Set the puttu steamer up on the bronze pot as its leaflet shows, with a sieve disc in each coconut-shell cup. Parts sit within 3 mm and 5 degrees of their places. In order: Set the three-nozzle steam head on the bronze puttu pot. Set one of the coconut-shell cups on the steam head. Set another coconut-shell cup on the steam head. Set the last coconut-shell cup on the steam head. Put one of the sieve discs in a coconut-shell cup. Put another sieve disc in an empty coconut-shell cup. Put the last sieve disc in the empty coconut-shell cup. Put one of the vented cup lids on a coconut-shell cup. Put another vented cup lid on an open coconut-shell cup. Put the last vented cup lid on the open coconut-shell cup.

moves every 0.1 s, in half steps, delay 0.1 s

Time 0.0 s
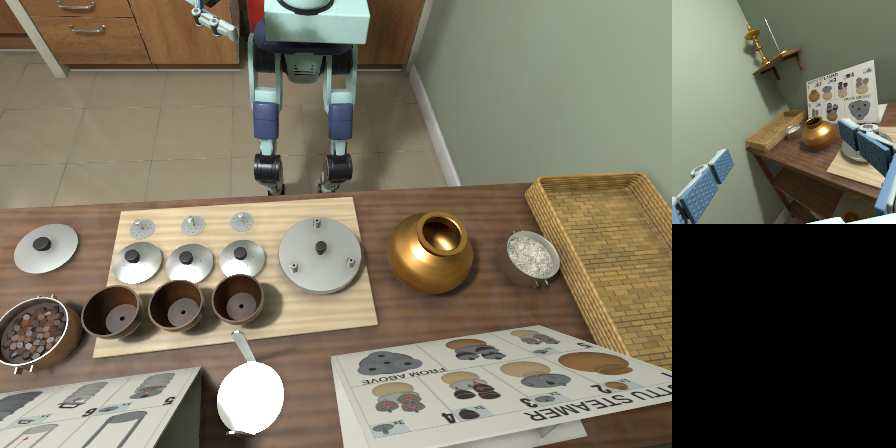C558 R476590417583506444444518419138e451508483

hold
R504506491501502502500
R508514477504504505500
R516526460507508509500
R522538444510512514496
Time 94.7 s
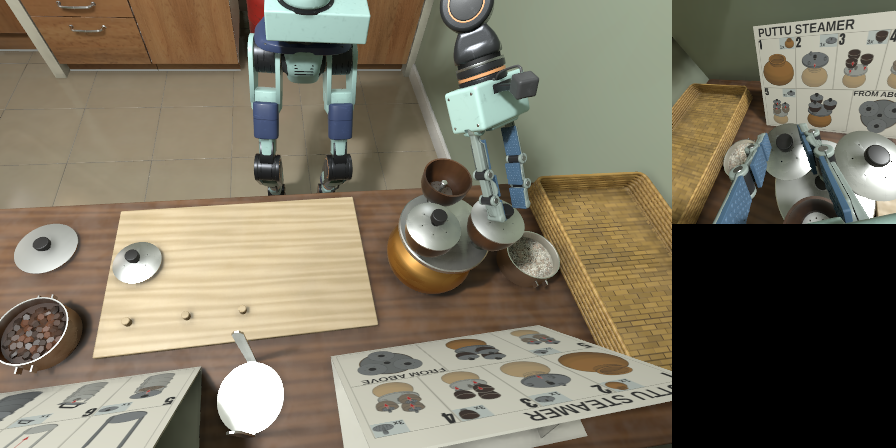C558 R576605331538568438415500447042e493523435

R442462501502506499500
R416486503502510501500
R401506503500510500500
R397518504500510500500
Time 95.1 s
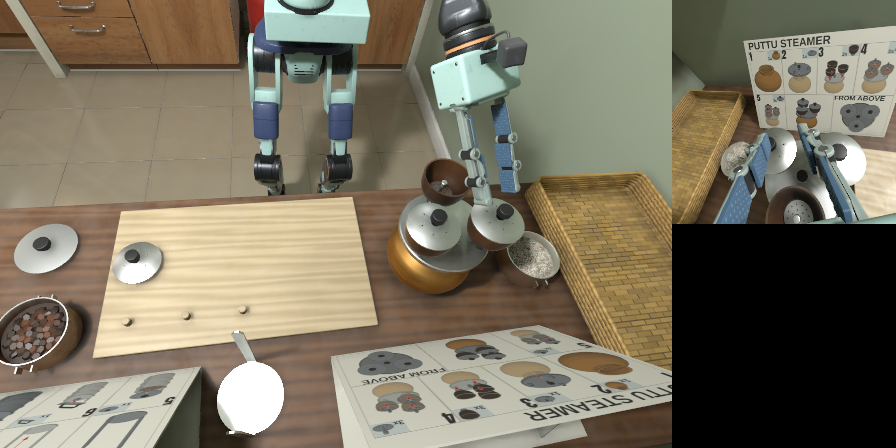C558 R561598331535569436412500452042e485518441

R397526504500508500500
R397530504500508500500
R399532503502508501500
R399532503502510501500
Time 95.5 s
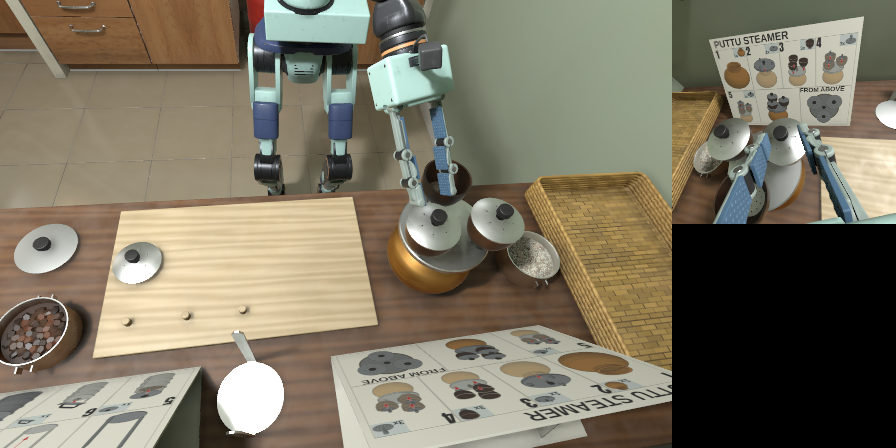C558 R539604332531568434409500458042e476516446

R399534503500510500500
R400534505500510500500
R400534505502510501500
R399534503502510501500
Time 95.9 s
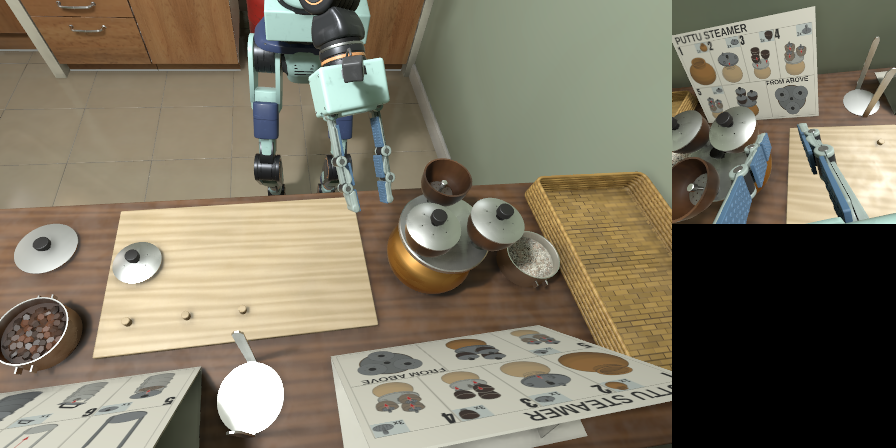C558 R517611333526569432406500465042e469515449

R401534503500508500500
R397534504500508500500
R397534504500510500500
R399532503500510500500
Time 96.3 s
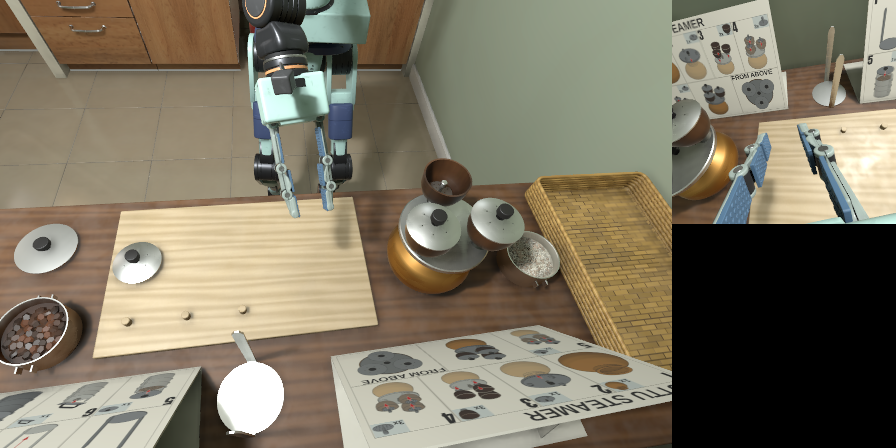C558 R495618333521569431404500471042e460518450

R399532503501510502500
R399532503501510502503
R400532505500510500500
R398532506500510500500
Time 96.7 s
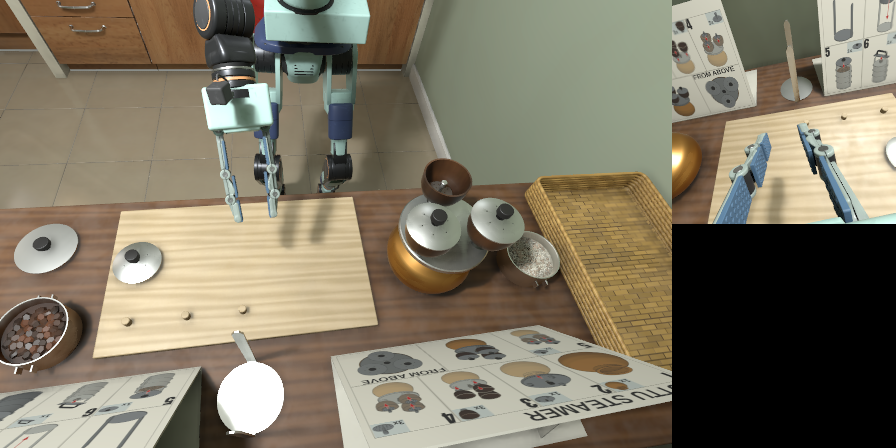C558 R473625334516569430402500478044e450523452

R397532504500510500500
R399534503502510499500
R397534504502510501500e436546518
R395532504500510500500e447544517
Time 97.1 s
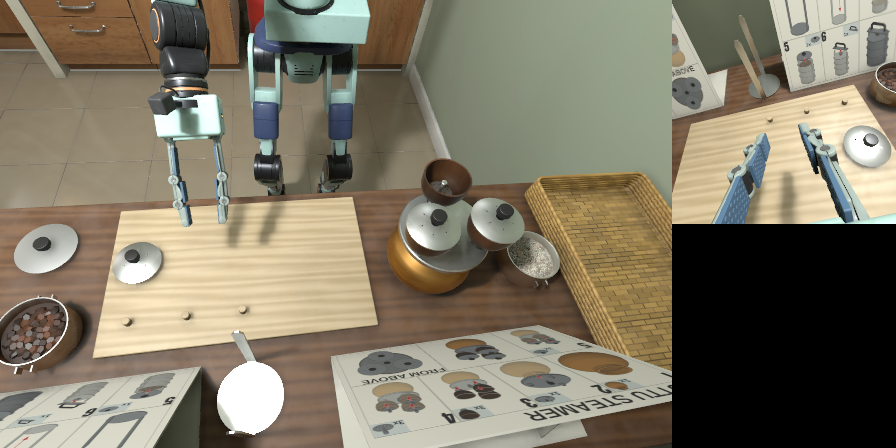C558 R451633335511570429401500485045e435532455

R402530504498510501500e441550520
R398532506500510500500e440556525
R410528504500508500500e452552522
R426524504500508500500e461546517
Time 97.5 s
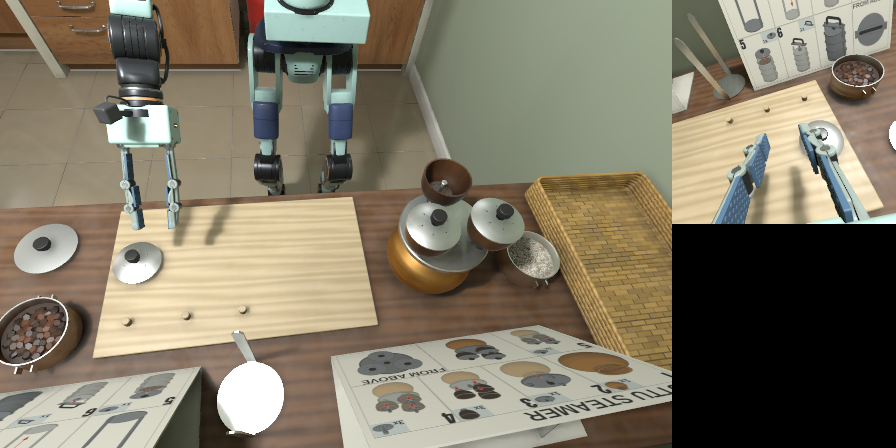C558 R429640336506570429400500492045e422545460

R447518502e474532511
R465512501501504502500e487518506
R485504500
hold
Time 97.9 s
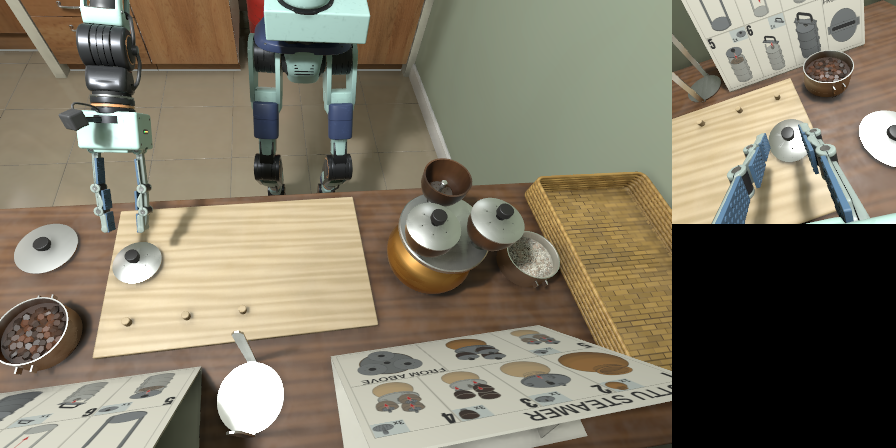C558 R419643336503570429400500496045e418550462

R498500501
hold
R500500500
R501502498
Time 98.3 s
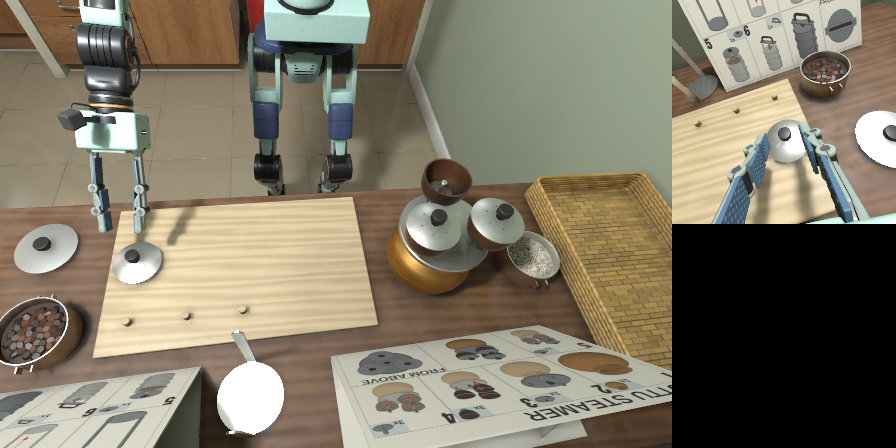C558 R418643336503570429400499496045e418550462

R502512491
R503524482498500499500
R503534474
R503540472
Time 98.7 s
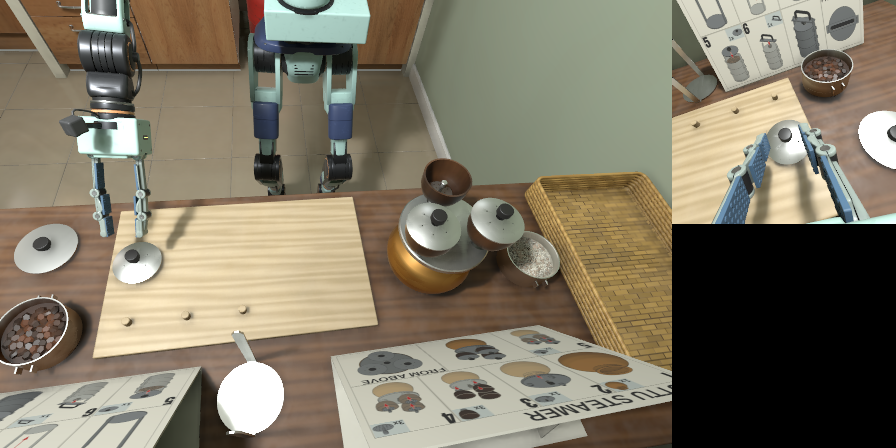C558 R419646333503569428400500496045e418554458

R504540476
R502532483
R499526490
R500522492
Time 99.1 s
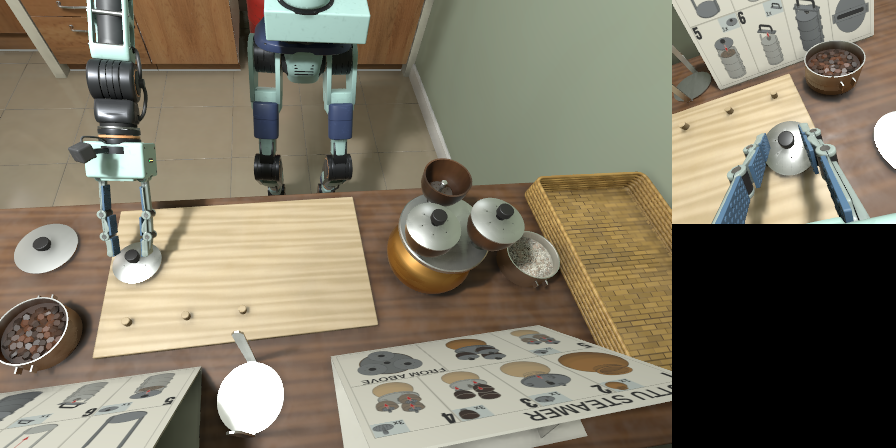C558 R420654329503569428400500496045e419559453

R501514496
hold
hold
R500500500500500500467
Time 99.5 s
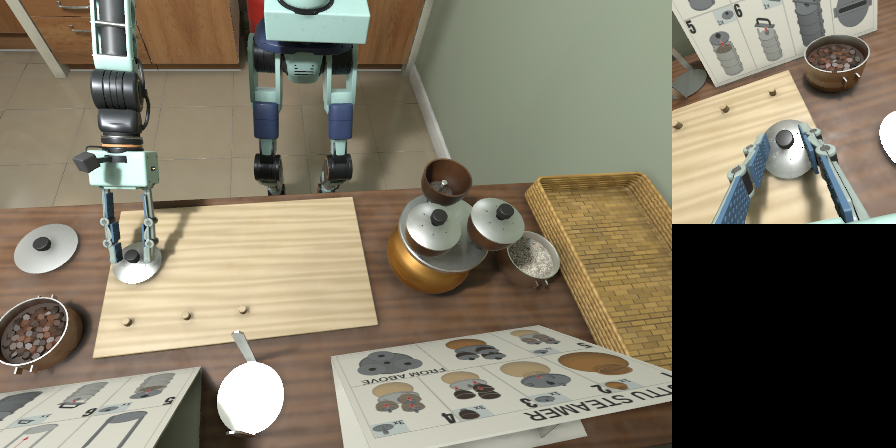C558 R420657328503569428400500496045e419560452

hold
hold
hold
hold
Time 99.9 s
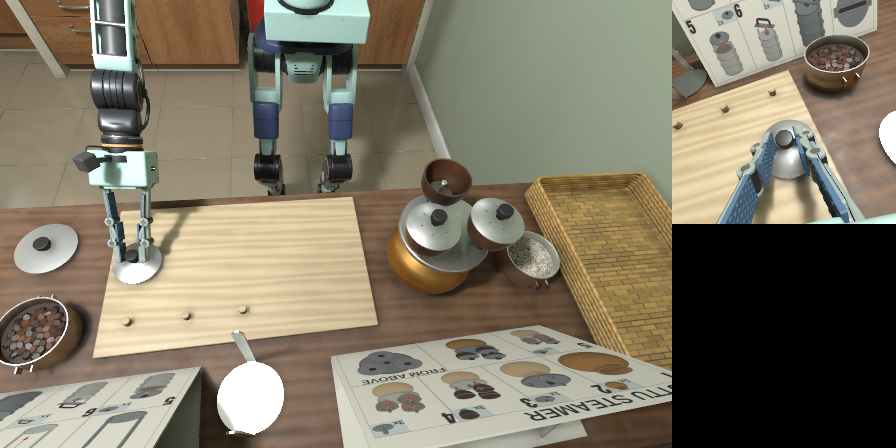C558 R420657328503569428400500496023e419560452

hold
hold
hold
R500482500
R502462501
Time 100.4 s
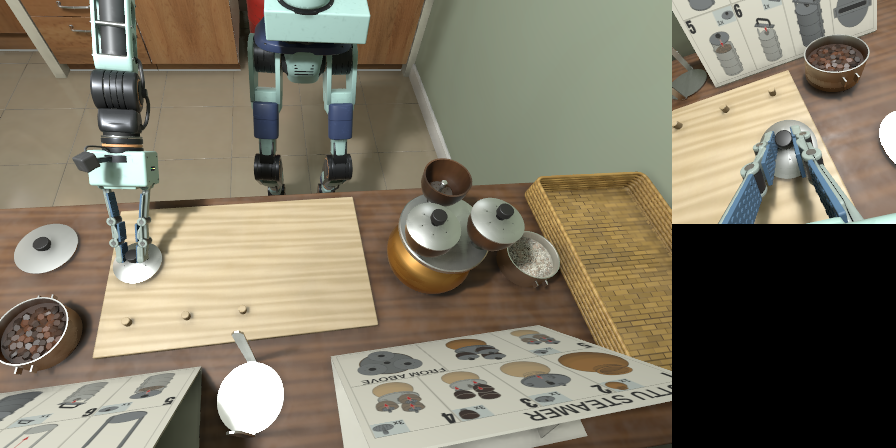C558 R420657328503569428400500496022e419560453

R516444504
R535436505500496500500
R560438508500494500500
R582444512500490500500
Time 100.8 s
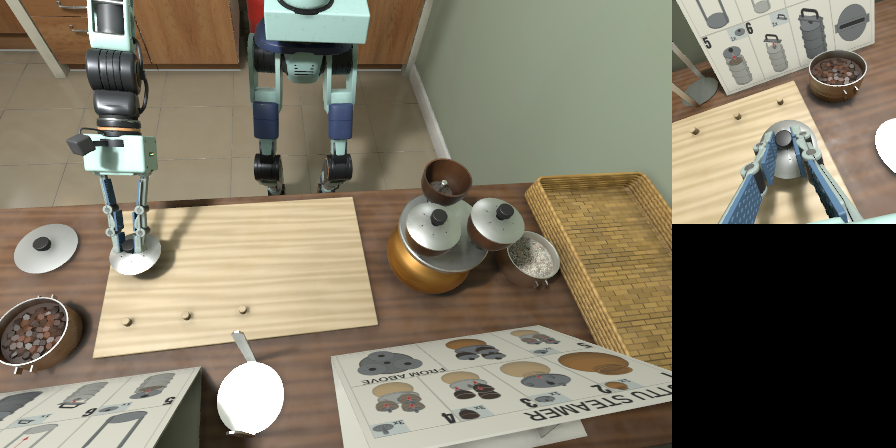C558 R425644329504569428400500495022e422549455

R595448515500490500500
R595448515502490499500
R595448515501488498500
R595450515501488498500
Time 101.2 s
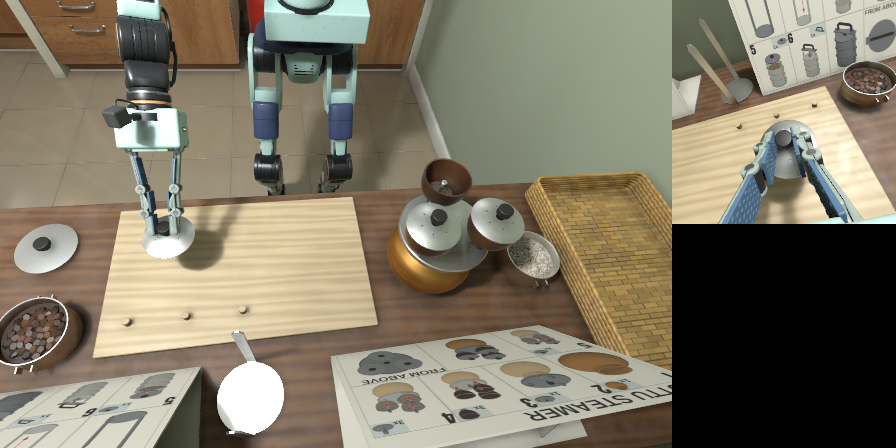C558 R445633332509569429401500487022e432535456

R595450515500488500500
R595450515500490500500
R595448515500490500500e544456510
R594448516500488500500e539462512
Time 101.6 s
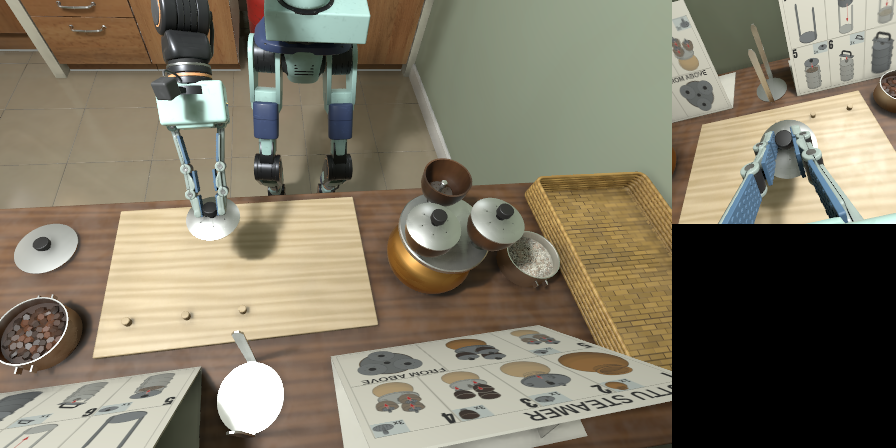C558 R465622336515569429402500480022e442524458

R595450515500488500500e530470512
R593450514499490498500e526474511
R594450516499490498500e526478511
R595452515500490500500e527480509
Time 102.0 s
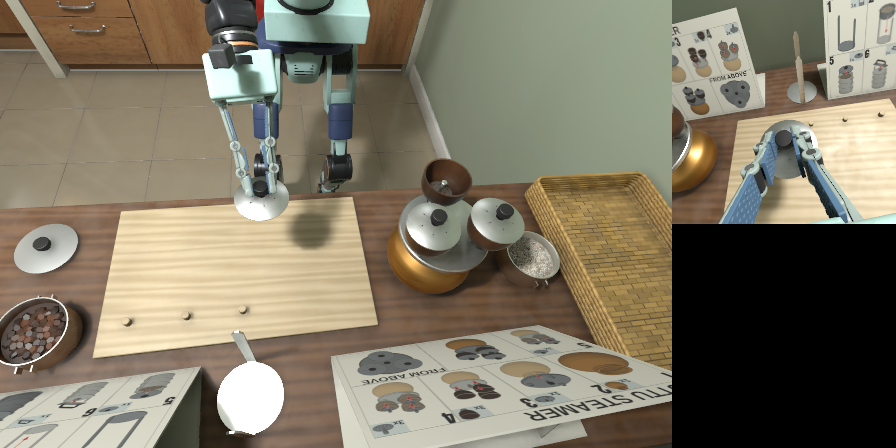C558 R486610339520569430404500472022e449517461

R598460516502490499500e532480504
R602468515502488499500
R604476517500488500500
R607484518499488498500
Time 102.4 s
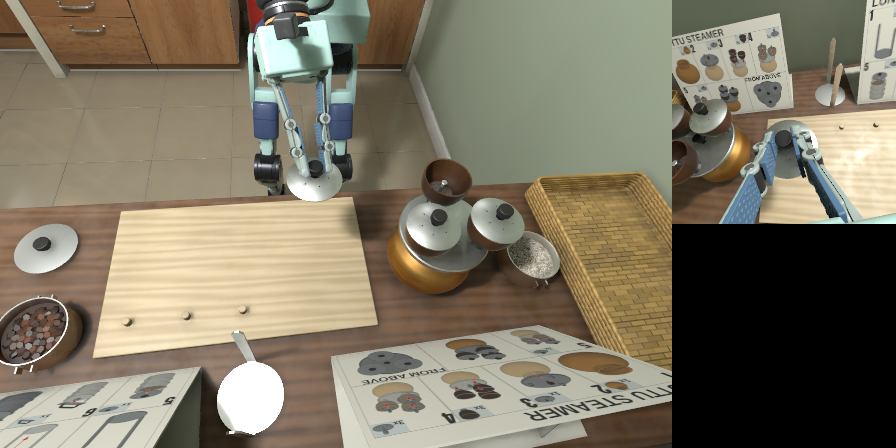C558 R507602343526570433407500464022e458513461

R606490516499490498500
R606496516500490500500
R607500518500488500500
R605500519500490500500
